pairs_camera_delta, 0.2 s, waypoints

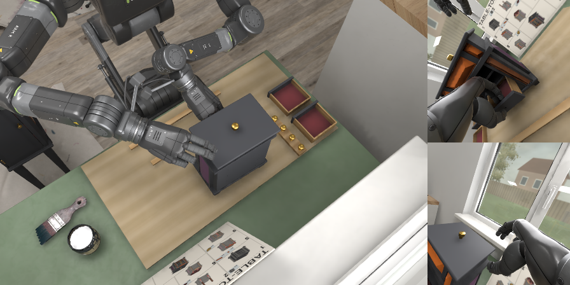R -34 15 877, 60 33 73, 71 20 -67, 60, tips 15 9 125, 24 84 125, 7 84 126, -10 40 66, -22 39 59. L -13 -61 1107, 30 37 88, -54 -69 48, 20, tips 15 -29 124, 24 -64 125, 6 -64 126, -10 -40 66, -21 -39 60. Base. Camera 1887, 1 -43 -90

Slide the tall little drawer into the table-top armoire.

R: position x=+0 y=+0 z=+0 rotation rx=+0.0 ry=+0.0 rz=+0.0 grip=+1 thumb thumb_x=+0 thumb_y=+0 thumb_z=+0 index index_x=+0 index_y=+0 index_z=+0 middle middle_x=+0 middle_y=+0 middle_z=+0 ring ring_x=+0 ring_y=+0 ring_z=+0 little little_x=+0 little_y=+0 little_z=+0 | L: position x=-1 y=-11 z=-21 rotation rx=-0.6 ry=+0.1 rz=+0.5 grip=+1 thumb thumb_x=+0 thumb_y=+0 thumb_z=+0 index index_x=+0 index_y=-1 index_z=+0 middle middle_x=+0 middle_y=+0 middle_z=+0 ring ring_x=+0 ring_y=+0 ring_z=+0 little little_x=+1 little_y=+0 little_z=+0 | base forward=+0 left=+0 turn_left=+0.0
